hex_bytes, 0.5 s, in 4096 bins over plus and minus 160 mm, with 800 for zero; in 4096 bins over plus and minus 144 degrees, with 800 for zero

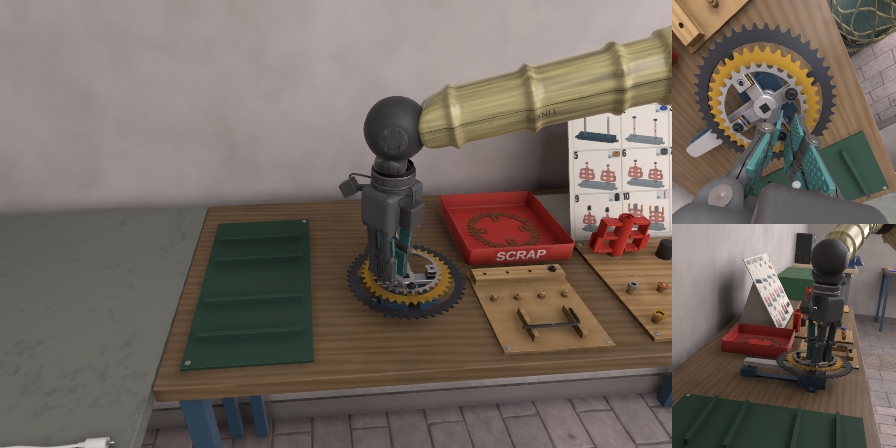R 75 464 591, 0 100 0, -72 0 -70, 15. Camera 558, -1 55 84, 100 2 0

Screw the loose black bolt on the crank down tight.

7A676E8027FE7FF4D7DE2
